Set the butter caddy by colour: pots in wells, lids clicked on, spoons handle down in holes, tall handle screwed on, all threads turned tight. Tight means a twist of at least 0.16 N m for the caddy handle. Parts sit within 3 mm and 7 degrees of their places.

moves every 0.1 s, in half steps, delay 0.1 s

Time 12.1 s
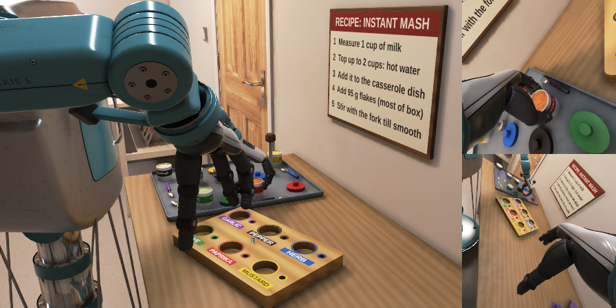C518 R493559368500600500548500588096t515488623i521606624m504606625e414511342 L511620551500600500400500506043t515481624i524423626m506423625e444534600

L482458399502506501500e538500474
L479470382500508500500e553512457
L479478377500508500500e556520447
L475486377500508500500e557528437
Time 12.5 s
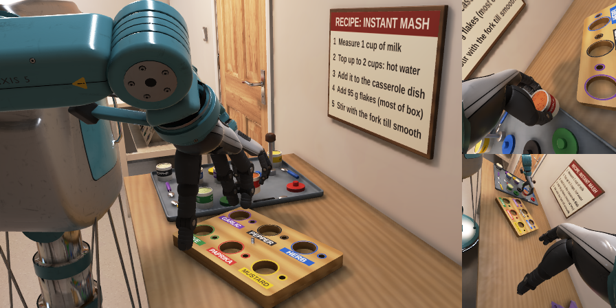C518 R493559367500600500548500588096t515488623i521606624m504606625e414511342 L506611529500600500401500510043t515481624i524423626m506423625e454536592

L477488376500508500500e558530426
L477494376500508500500e555532418
L477496376499506502500e552530410
L477498376500506500500e545530402
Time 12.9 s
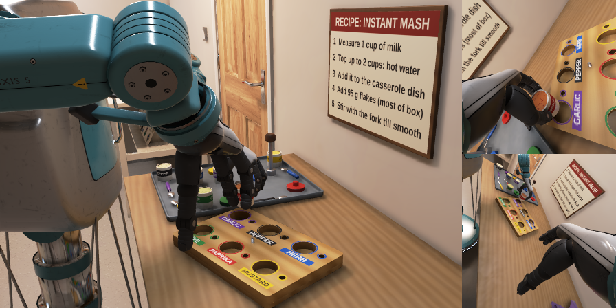C518 R493559368500600500548500588096t515488623i521606624m504606625e414511342 L500609500500600500401500516043t515481624i524423626m506423625e465543575

L476502378500508500500e538530398
L477506381498508499500e527528397
L479510391498506499500e518524402
L484518420500504500500
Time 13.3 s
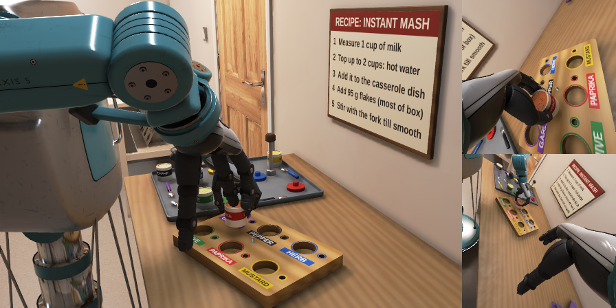C518 R493559368500600500548500588096t515488623i521606624m504606625e414511342 L496610478500600500402500520043t515481624i524423626m506423625e471549553

L489526452500504500500
L496518480
hold
L500500500
